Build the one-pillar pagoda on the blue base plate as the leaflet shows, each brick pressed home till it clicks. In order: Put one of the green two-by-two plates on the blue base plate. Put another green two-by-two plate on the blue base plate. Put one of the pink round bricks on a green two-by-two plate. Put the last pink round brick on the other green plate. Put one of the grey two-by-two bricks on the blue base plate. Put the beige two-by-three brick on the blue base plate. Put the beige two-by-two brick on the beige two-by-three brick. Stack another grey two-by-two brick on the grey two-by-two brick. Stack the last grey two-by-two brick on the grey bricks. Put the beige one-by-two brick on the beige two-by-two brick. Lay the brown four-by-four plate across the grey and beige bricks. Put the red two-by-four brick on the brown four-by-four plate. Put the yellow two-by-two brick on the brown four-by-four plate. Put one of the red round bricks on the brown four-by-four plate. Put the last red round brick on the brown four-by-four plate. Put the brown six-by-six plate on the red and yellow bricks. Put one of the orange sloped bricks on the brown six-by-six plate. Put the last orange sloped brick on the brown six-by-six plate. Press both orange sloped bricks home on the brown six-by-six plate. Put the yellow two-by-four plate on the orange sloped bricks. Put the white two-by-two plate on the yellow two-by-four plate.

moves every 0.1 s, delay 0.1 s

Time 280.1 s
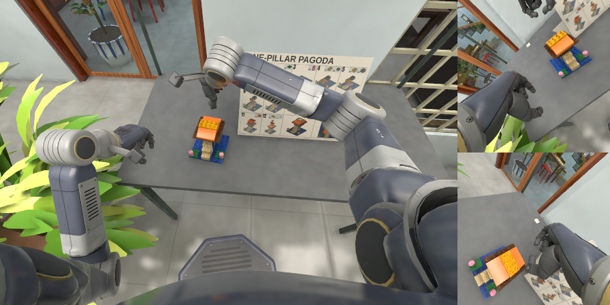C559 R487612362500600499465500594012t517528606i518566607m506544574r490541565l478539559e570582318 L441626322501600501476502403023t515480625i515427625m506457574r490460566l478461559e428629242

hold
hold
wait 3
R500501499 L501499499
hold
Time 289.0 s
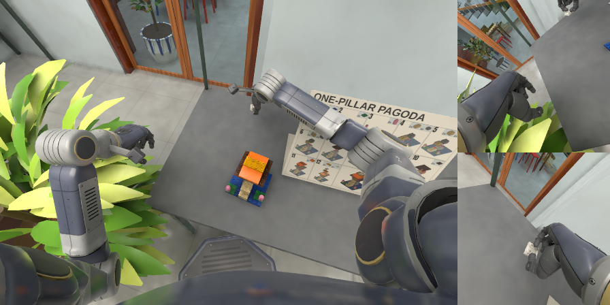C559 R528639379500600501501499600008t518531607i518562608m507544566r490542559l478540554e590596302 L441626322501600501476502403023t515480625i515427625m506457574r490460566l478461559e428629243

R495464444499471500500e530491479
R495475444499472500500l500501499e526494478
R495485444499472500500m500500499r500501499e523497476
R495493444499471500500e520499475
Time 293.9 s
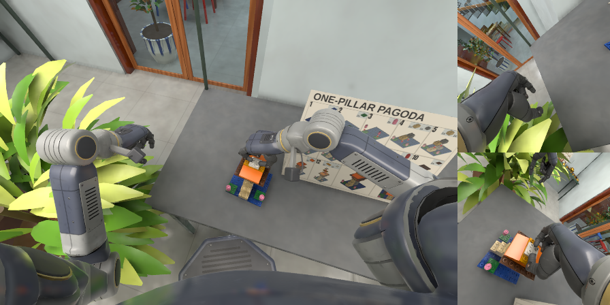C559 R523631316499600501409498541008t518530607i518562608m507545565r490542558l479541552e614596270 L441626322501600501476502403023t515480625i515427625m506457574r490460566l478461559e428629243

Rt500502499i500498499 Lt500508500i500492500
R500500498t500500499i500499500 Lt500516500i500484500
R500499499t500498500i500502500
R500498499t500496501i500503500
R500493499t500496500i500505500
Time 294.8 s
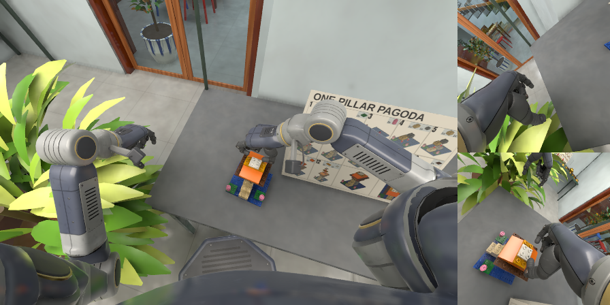C559 R522626320499600501409499541028t516518609i516577611m507544569r490542560l478541555e614594274 L441626322501600502476502403047t515496625i515411625m506457574r490460566l478461559e428629243

R489493549t499490511r499500503e485488539
R489496553i500502502r499501503l500500502e481489538
R489498554r500500502e479491535
R488500554t500499500i500501500m500500501r500500502e476493532
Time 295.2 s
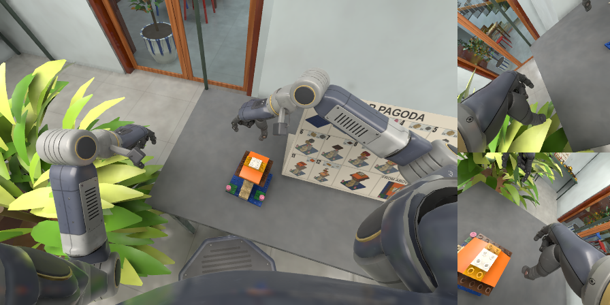C559 R517623341499600501409499541046t515505623i515589624m507544574r490541564l478540557e607589290 L441626322501600501476501403047t515496625i515411625m506457574r490460566l478461559e428629243

R489503552r500499501l500500501e475493529
R491506543t500499500r500499501e478494523
R493507532l501499501
R497504517
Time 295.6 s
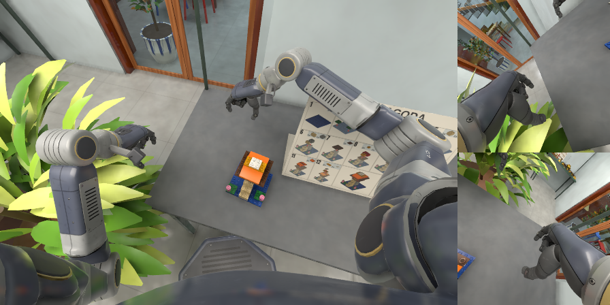C559 R513625362499600501409499540047t515505623i515589624m507544574r490540566l478540559e597586303 L442626322501600501476502403047t515496625i515411625m506457574r490460566l478461559e428629242

R500501504
hold
R501500498501500500500l500500501
hold
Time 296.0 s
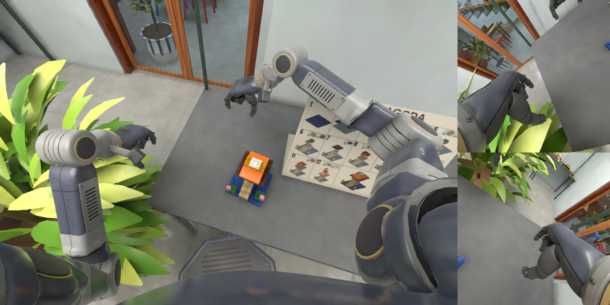C559 R512626365499600501409498541047t515504623i515589624m507544574r490540566l479539559e594586305 L441626322501600501476502403047t515496625i515411625m506457574r490460566l478461559e428629243

hold
hold
hold
hold
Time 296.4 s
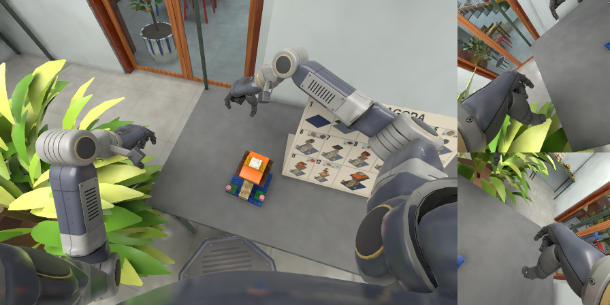C559 R513626365499600502409498541047t515504623i515589624m507544574r490540566l478539560e595586304 L441626322501600501476502403047t515496625i515411625m506457574r490460566l478461559e428629242

hold
hold
hold
hold
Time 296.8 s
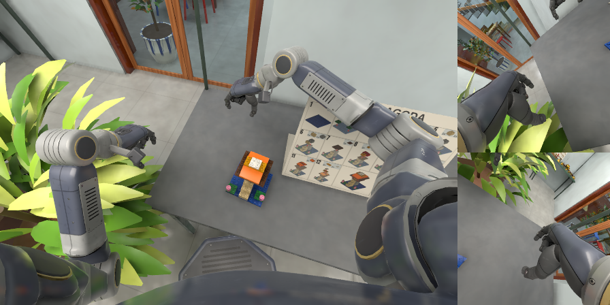C559 R513626365499600502409498541047t515504623i515589624m507544574r490540566l478539560e595586305 L441626322501600501476502403047t515496625i515411625m506457574r490460566l478461559e428629243

done
